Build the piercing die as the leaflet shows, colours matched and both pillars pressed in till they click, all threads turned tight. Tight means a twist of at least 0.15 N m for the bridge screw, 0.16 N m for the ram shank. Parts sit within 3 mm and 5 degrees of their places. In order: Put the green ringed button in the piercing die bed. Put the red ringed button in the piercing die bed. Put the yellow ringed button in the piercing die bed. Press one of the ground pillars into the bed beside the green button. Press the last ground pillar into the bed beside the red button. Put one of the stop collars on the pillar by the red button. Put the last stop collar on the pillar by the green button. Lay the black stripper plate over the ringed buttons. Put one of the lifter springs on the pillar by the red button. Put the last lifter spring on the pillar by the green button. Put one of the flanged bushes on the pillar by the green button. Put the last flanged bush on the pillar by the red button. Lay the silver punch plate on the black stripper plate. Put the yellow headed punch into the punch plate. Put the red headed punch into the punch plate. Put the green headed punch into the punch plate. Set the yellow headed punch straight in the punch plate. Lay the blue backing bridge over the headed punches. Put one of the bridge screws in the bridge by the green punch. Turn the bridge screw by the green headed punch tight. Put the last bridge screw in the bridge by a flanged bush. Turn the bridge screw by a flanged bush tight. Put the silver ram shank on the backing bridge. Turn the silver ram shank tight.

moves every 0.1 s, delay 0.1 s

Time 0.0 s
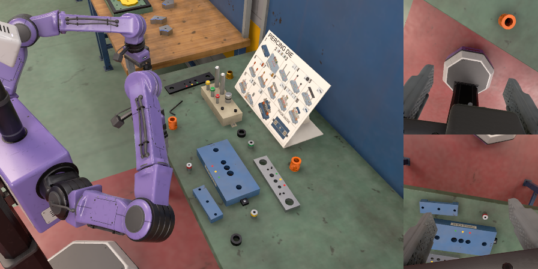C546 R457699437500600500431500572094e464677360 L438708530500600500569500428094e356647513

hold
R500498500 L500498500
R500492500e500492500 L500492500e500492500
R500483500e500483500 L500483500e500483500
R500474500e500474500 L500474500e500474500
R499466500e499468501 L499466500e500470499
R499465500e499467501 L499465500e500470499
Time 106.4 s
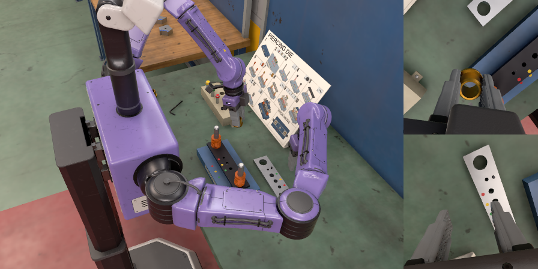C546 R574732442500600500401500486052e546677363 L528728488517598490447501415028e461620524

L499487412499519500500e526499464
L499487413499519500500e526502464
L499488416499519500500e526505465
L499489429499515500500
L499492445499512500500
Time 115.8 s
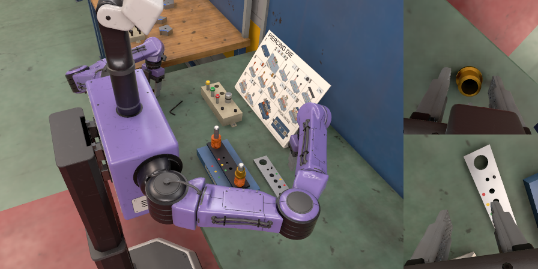C546 R574733442500600500401500486052e546677363 L439764577488598484420500560052e381710532

hold
hold
L500500500500500499460
L499500500500500500460
L500500500500500500460
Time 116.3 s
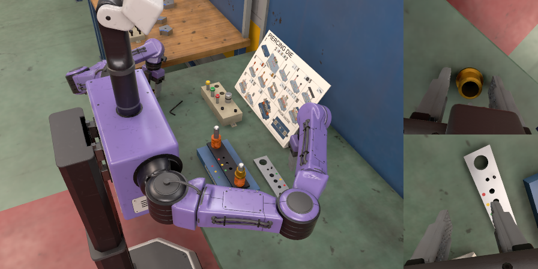C546 R574733442500600500401500486052e546677363 L439765577488598484421500561034e381710532

L500500500500500500490
L500500500500500500490
L500500500500500500490
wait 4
R496505503500499500500 L500490499
R491513507500496500500 L502480497
R481526514500492500500 L512469485e495484506
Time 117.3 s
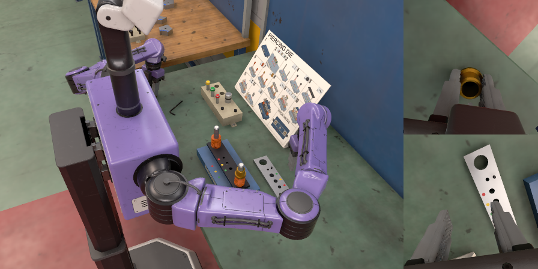C546 R574733443500600500401500486052e546677363 L439764577488598484421500561028e381710532

R473538521500488500528 L523463470e495479509
R467547525500486500500 L535464454e497477512
R466550527500485500500 L543467443e501475517
R471542523501488500500 L547471437499500500500e508475522
R478532517501490500500 L549473434e516475528
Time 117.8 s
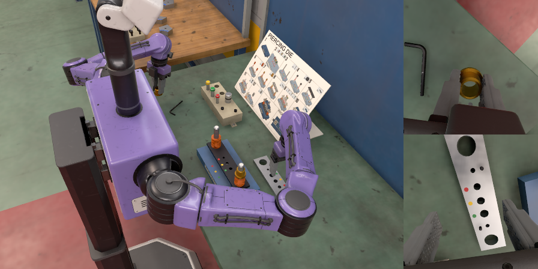C546 R564748451500600499404500471080e546684369 L449751564488598485421499561028e380703535

R487518510 L550473434e523475533
R493509504 L550473433
L550473433
L550473433
L549473433
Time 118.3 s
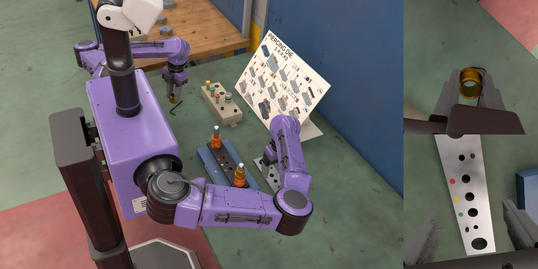C546 R559754454500600500407500464080e546688372 L468741539487598485421499561028e389692548

R500500500 L549473434
L549473434
L550473434
L550473434
L550473434
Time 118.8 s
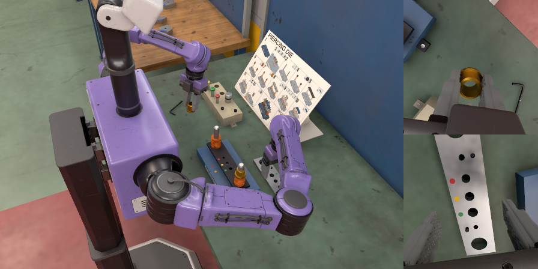C546 R559755455500600500407501464080e546688372 L486731513487598485421499561028e416673561

L550474434
L548476436
L540482445e566468476
L531487458
L519493474
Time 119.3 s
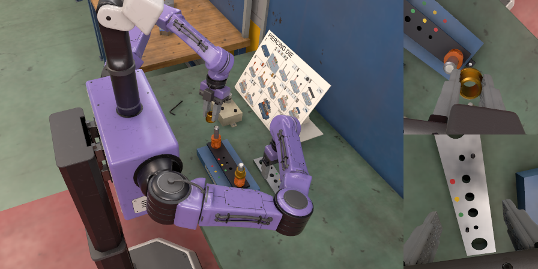C546 R559755454500600500407500464080e546688372 L503722490487598485421499561028e449652556

hold
L504498496
hold
hold
hold
L501505500
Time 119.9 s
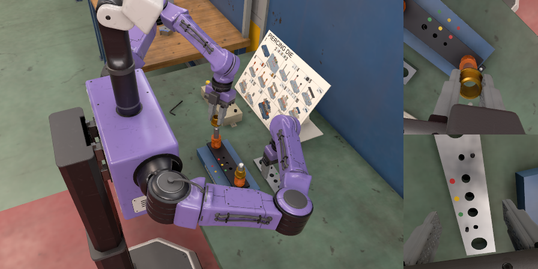C546 R559754455500600500407500464080e546688372 L507721485488598484421500561028e456649552

L501510501
L501514501
L501514501501500499500
L501513501
L500511500
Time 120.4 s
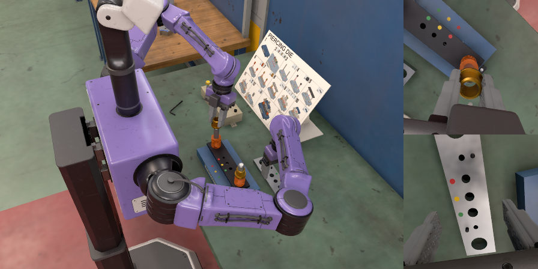C546 R559755455500600500407500464080e546688372 L507724485488598484421500561028e457651552

L500508500
hold
hold
hold
L500500500
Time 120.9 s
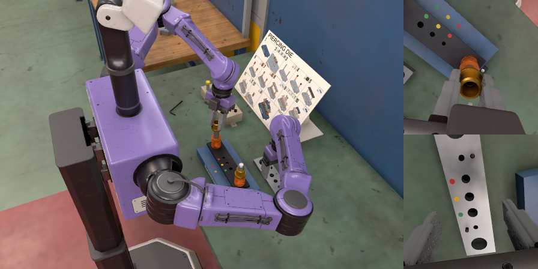C546 R559754454500600500407500464080e546688372 L507727485489598485421500561028e458652552

L500500500500500500500
L500501500
L500506500
L500513500
L500522500
L500527500e507514502
L500526500
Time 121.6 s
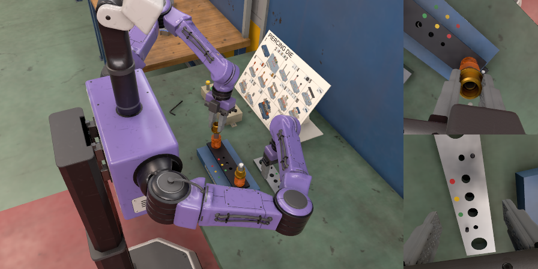C546 R559754454500600500407500464080e546688372 L507730485488598485421500561028e459653552

L500521500
L500513500
L500507500
hold
hold
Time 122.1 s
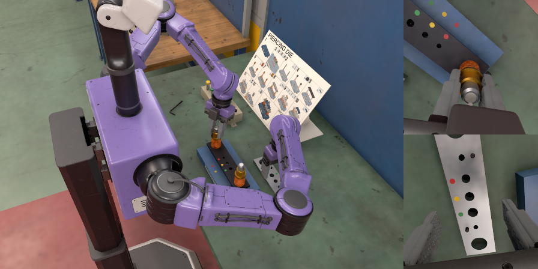C546 R559754455500600500407500464080e546688372 L507738485488598485421500561028e461657553

hold
R500508500 L500500500500500500516
R500516500
R500527500e497516503
R500532500e496520503
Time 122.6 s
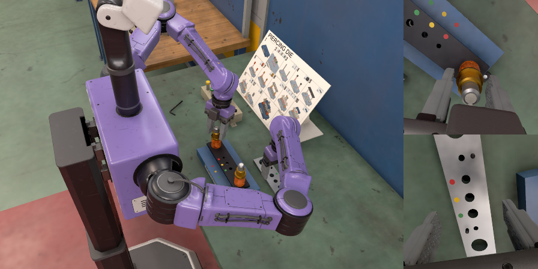C546 R559756454500600500407500464080e546689372 L507738485488598485421500561044e461657553

R500531500
R500525500
R500516499500500500500
hold
hold
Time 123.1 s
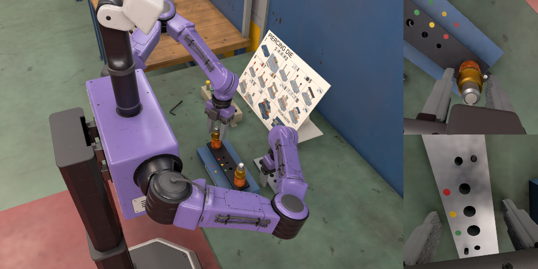C546 R559767455500600500407500464080e545695373 L507738485488598485421500561044e461657553

hold
R500500500500500500460
R500500500500500500460
R500500500500500500460
R500500500500500500490
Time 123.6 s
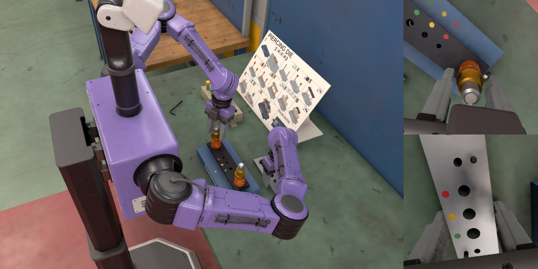C546 R559767454500600500407500464056e545695373 L507738485488598485421500561044e461657553

R500500500500500500490
R500500500500500500490
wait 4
R500489500 L500490500
R498477501500496500500 L500479501
R493460502500484500500e504483497 L500463507500497500500
R486444503500469499500e505477498 L498456516501491499500
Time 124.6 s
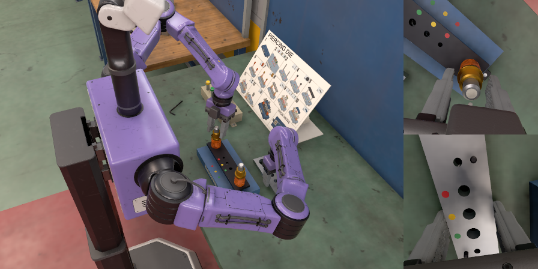C546 R559766454499600500407499463056e545695373 L508735486488598485421500561044e460656553

R478435504500456499500e504479497 L495466537502480498500
R474435505500448499500 L493485558503469498500
R473439506500444500500 L493502576504461498500
R474443507500443500500e503482504 L493512584505457499500e438527518
R474445506500443500500 L493515587506456500500e443530513
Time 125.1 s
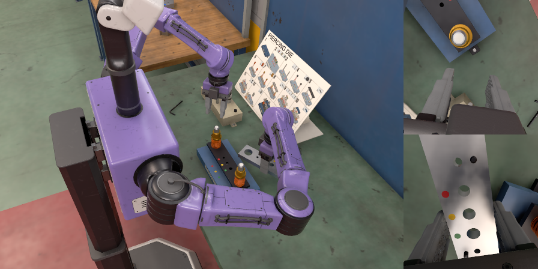C546 R551745456499600500444500417056e546687372 L507726503496599485405501533044e444654558

R473447505500443499500 L493516587506455500500e447532509
R474450504501446499500 L492515588506455501500
R476456504501450499500 L491515588506455501500
R480467504500460499500 L491516589506455502500
R485478504500468499500 L491516589506455503500
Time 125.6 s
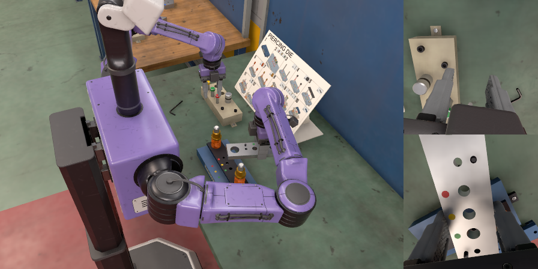C546 R542728457499600500514500401056e547682374 L505732537502600491403500475044e424665562

R488487503500474499500 L491516589506455503500
R488492502501475500500e499509506 L491515585506457504500
R484494502501467500500e499512505 L492512571505464503500
R480494502501459500500 L493509554504472503500
R480494503500459499500 L495505533
